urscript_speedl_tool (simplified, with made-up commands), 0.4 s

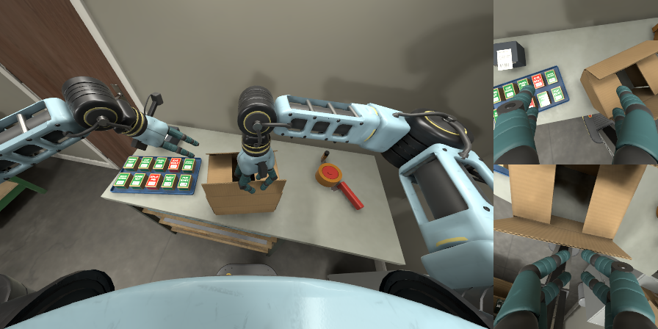R 25 404 221, 3 99 -10, 95 0 30, 15, tips 18 -15 131, 19 16 132, -19 15 131, -19 -15 131. L -218 371 338, 20 89 41, 92 -3 -38, 112, tips 19 66 131, 19 -66 131, -19 -66 131, -19 66 131. Base. Head 0 55. Camera 716, 0 82 57, 100 0 0

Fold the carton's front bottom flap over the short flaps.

right: speedl(in_tool([0.038, 0.008, 0.024, 0.01, 0.03, 0.00]), a=5)
right: rq_move(222)
right: set_thumb([0.000, 0.000, 0.000])
right: set_index([0.000, 0.000, 0.000])
right: set_middle([0.000, 0.000, 0.000])
right: set_ring([0.000, 0.000, 0.000])
left: speedl(in_tool([0.000, 0.000, 0.000, 0.00, 0.00, 0.00]), a=5)
left: rq_move(0)
left: set_thumb([0.000, 0.000, 0.000])
left: set_index([0.000, 0.000, 0.000])
left: set_middle([0.000, 0.000, 0.000])
left: set_ring([0.000, 0.000, 0.000])
set_base([0.000, 0.000, 0.000])
set_head([0.00, 0.00])
